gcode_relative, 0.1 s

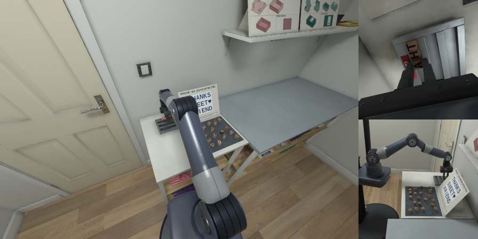R 705 131 50, 8 2 -100, -97 -23 -8, 21. Base. Camera 22 141 702, 70 -11 -70, -16 -99 0

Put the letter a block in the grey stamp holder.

G91 G1 X1.4 Y-1.0 Z-4.4 A-0.3 B1.5 C0.0 S0.0
